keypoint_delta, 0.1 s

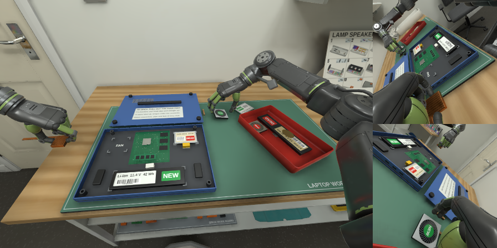R 147 382 495, -14 99 0, -98 -14 -13, 70, tips 15 4 124, 24 89 125, 6 89 125, -10 40 66, -22 39 59. L -370 351 294, 1 100 1, -100 1 -7, 19, tips 17 -23 107, 17 -69 108, 6 -45 63, -10 -43 56, -22 -42 51. Base. Head -7 43. Camera 1204, 0 68 73, 100 0 0

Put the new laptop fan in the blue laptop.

R498512500506500501497500499t500500500i500500500m500500500r500500500l501500500 L500500500515499501485500499t500491496i502511495m500500500r500500500l500500500 B500500500
